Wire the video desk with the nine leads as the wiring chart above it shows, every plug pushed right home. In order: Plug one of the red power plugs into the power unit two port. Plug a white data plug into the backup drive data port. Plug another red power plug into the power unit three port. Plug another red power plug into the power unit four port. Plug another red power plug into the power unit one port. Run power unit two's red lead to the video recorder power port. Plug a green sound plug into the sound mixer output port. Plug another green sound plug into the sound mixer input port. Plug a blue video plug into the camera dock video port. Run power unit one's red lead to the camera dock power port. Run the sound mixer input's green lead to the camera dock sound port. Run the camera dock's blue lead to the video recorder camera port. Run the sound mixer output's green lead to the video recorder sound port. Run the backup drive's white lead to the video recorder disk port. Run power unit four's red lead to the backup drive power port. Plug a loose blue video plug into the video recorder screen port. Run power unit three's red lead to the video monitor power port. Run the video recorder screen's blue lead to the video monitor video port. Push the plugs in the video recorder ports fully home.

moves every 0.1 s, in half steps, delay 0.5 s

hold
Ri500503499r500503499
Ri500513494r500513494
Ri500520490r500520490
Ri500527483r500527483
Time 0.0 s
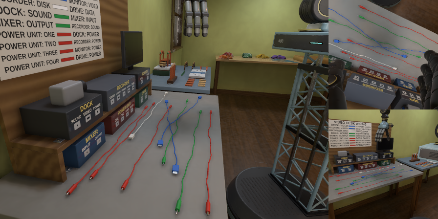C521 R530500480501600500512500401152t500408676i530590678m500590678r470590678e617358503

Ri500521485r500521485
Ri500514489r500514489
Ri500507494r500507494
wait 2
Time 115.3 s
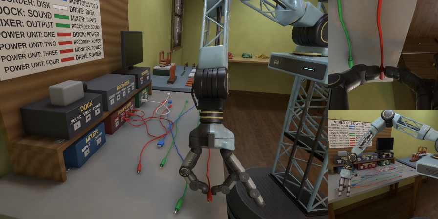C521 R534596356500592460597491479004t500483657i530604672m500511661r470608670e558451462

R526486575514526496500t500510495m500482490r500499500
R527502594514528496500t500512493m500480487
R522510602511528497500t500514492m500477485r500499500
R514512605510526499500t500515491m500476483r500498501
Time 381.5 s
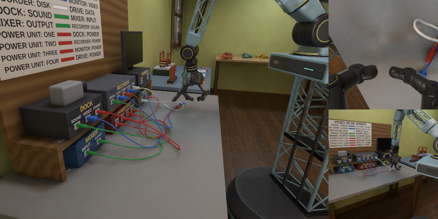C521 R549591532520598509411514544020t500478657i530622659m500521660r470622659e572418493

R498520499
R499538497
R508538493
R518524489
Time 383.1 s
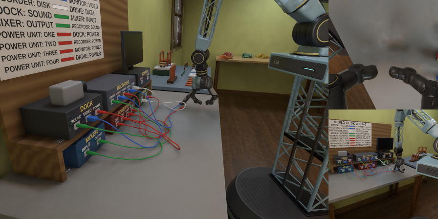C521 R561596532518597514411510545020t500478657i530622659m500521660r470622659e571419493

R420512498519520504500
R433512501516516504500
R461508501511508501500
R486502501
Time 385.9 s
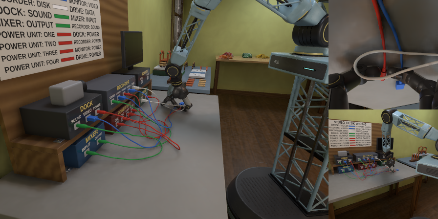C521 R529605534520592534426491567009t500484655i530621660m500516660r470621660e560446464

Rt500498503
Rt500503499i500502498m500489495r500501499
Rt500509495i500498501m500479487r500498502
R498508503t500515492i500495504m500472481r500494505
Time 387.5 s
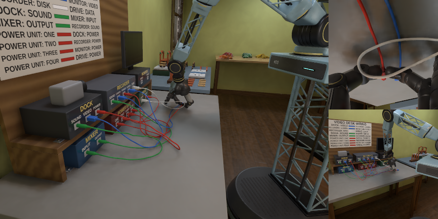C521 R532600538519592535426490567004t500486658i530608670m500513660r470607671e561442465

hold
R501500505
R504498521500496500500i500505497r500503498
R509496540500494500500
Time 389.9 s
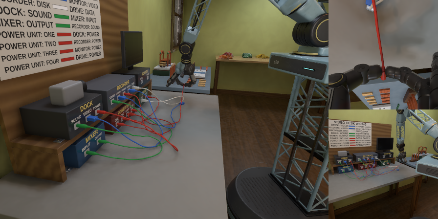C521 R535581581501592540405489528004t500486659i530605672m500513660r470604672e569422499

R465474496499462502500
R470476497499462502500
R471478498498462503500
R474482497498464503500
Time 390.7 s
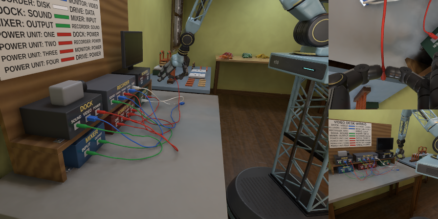C521 R519570578478592532406488469004t500486659i530605672m500513660r470595677e582408515

R486496492497462501500
R488498493496464502500
R490500494496464502500
R488502493496462500500
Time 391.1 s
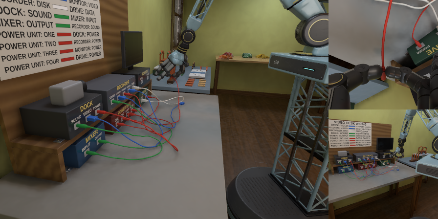C521 R514567576469592524418487445004t500486659i530605672m500513660r470595677e589405528

R485504494496462500500
R484504496497462501500
R482506495497462501500
R478506494496462500500
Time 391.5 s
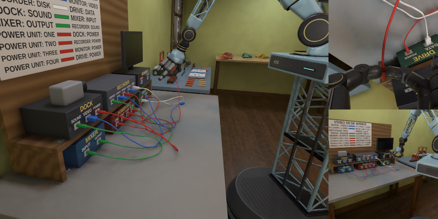C521 R511566575464592514436486425004t500486659i530605672m500513660r470595677e597406545

R468510500496462500500
R458510506497464501500
R448510507497476501500
R447510509497490501500
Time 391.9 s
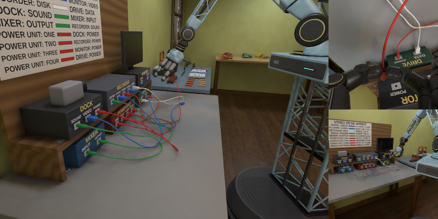C521 R508567573462592504456485411004t500486659i530605672m500513660r470595677e603410559

R468508504
R488502500499498502500t500517488i500501499m500475482r500498500
Rt500513491i500499500m500479487r500495502
R502500501t500510493m500484491r500495502
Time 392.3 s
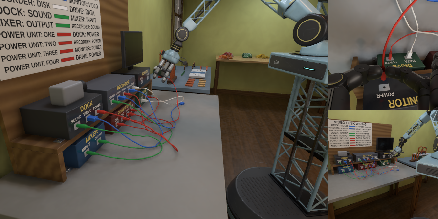C521 R500569573463593492481484403004t500486659i530605672m500513660r470595677e609423578

Rt500509494i500503498m500485492r500498501
Ri500507496r500502499
hold
R501502498
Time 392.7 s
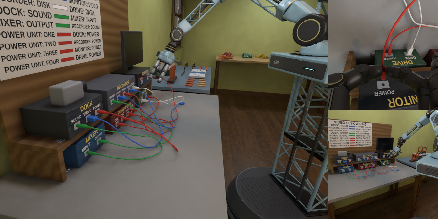C521 R494570574463592490484483403004t500486659i530602674m500513660r470592677e607430583

Ri500503498m500485491r500502499
hold
hold
R486500501
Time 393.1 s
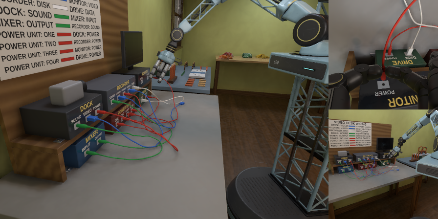C521 R494570574463592490484483403004t500486658i530604673m500513661r470592677e607430583

R471500502499498497500
R468502503
R475500504
R482498503
R485500503
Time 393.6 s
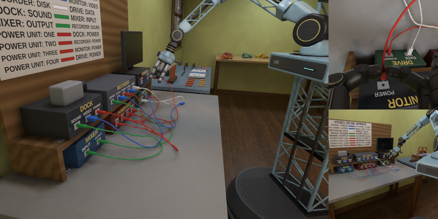C521 R494570574463592490484483403004t500486658i530605672m500513661r470593677e607431583

R487500502
R489498503502498501500t500510494i500503498m500484490r500501500
R488496500t500512492m500481487
R487494499t500514491m500478485
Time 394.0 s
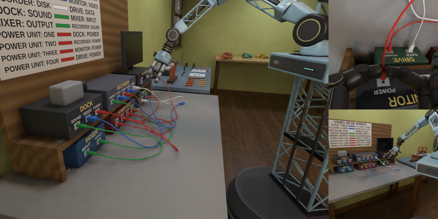C521 R489571574464593489484483403004t500486658i530605672m500513661r470593677e604434584

Rt500516489m500475483
Rt500517488m500473481
Rt500519487m500470478
hold
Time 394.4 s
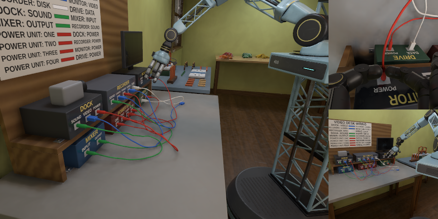C521 R487571575464593489485483403004t500486658i530605672m500513660r470594676e602436584

Rt500515490i500502499m500476484
R496498500t500505497i500501500m500491496
R497498501t500499500m500500501
R500500500i500499501m500501500
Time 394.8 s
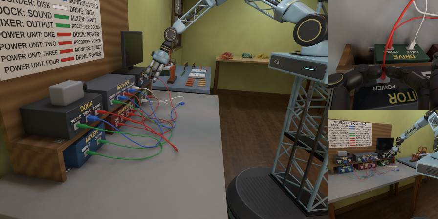C521 R486570575464593489485483403004t500486658i530605672m500513660r470595676e602436584

Rt500499500
Rt500498500m500502500
R500498500t500496500m500504500
Rt500492500i500507495m500507500r500510495
Ri500511493m500505500r500517491
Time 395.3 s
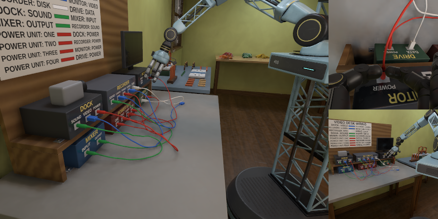C521 R486570575464593489485483402004t500486658i530605672m500513661r470595676e602435584

Ri500514489r500517490
Rr500516489
R500500500499498502500i500509492m500500499r500513490
R497506498500488512500i500510492r500511492
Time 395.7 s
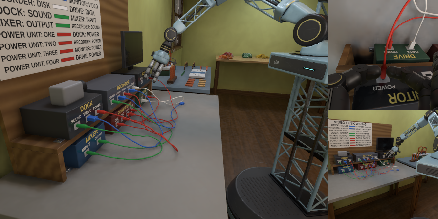C521 R486570575464593489485483402012t500482658i530606671m500518661r470597676e602435584

R497512498501478522500t500503500m500497500r500507494
R497516498501474526500t500506500m500495500
R495514497500474525500m500495500
R497508498499484518500t500504500m500495500
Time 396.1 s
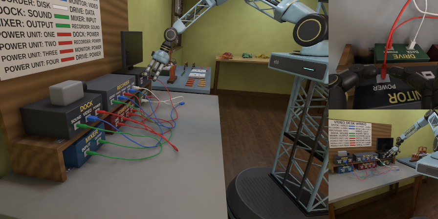C521 R486570575464593489486483402019t500478658i530616665m500520661r470618663e603436584

R498504499t500504500m500495500
Rt500502498i500499501m500494497r500503497
Rt500509493i500495504m500483489r500499500
R497500501t500515489i500493506m500474481r500496503
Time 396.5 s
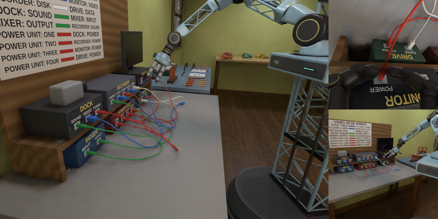C521 R484573574452586483506483402011t500482658i530625657m500516660r470622660e610444594

Rt500516489i500493506m500473480r500494505
Rt500518489i500492506m500472481r500495504
R498498499i500492506m500473482r500496503
Ri500492506
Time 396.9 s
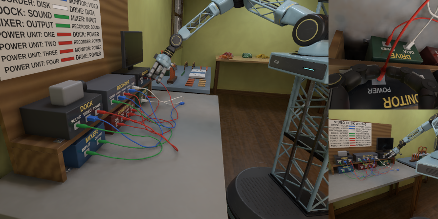C521 R484573574449584481509483402008t500483658i530624657m500514660r470621661e611446596

R497498498i500492505r500497502
Ri500493504
hold
Ri500494503r500499501
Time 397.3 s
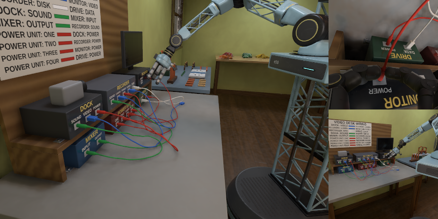C521 R484573574449584481508483402005t500484657i530614666m500512658r470612668e611446596

R497496498500502493500i500494503
R497494498499506486500i500494503
R496494495497510482500i500495502
R495494497495510481500i500495502r500501499
R492494498497508485500
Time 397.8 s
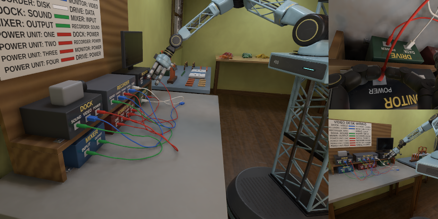C521 R484573574449584481508483402005t500484657i530604672m500512658r470608670e611446596

R489496499
R487498499
R484498500501500498500
R481498501
